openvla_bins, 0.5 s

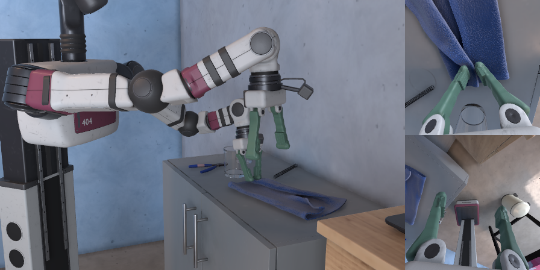R 136 27 938, 7 99 15, -65 16 -75, 100. L 156 127 1405, 15 99 0, -82 13 -56, 14. Camera 457, 0 -98 -21

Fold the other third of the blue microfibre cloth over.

128 128 128 128 128 128 255 126 127 127 128 128 128 102
